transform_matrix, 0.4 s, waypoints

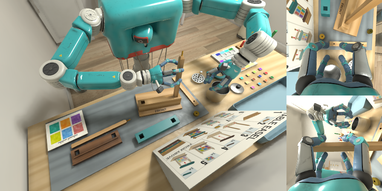R 450 4 221, 16 99 -2, -57 8 -82, 57, tips 0 -35 123, 35 0 123, 0 36 123, -35 0 123. L 532 138 163, -4 -51 -86, -60 -68 43, 39, tips 0 26 123, 26 0 123, 0 -26 123, -26 0 123. Base. Camera 772 -273 646, -52 19 -83, 37 93 -2
right matrix: 0.808 -0.567 0.161 0.450 -0.144 0.075 0.987 0.004 -0.572 -0.820 -0.021 0.221; gripper: 0.057; thumb: 0.000 -0.035 0.123; index: 0.035 0.000 0.123; middle: 0.000 0.036 0.123; ring: -0.035 0.000 0.123
left matrix: 0.801 -0.598 -0.044 0.532 -0.532 -0.675 -0.511 0.138 0.276 0.433 -0.858 0.163; gripper: 0.039; thumb: 0.000 0.026 0.123; index: 0.026 0.000 0.123; middle: 0.000 -0.026 0.123; ring: -0.026 0.000 0.123
base: 0.000 0.000 0.000

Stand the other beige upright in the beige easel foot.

right matrix: 0.759 -0.612 0.220 0.453 -0.188 0.118 0.975 -0.049 -0.623 -0.782 -0.026 0.223; gripper: 0.042; thumb: 0.000 -0.028 0.123; index: 0.026 0.000 0.123; middle: 0.000 0.027 0.123; ring: -0.027 0.000 0.123
left matrix: 0.801 -0.598 -0.044 0.532 -0.532 -0.675 -0.511 0.138 0.276 0.432 -0.859 0.163; middle: 0.000 -0.027 0.123
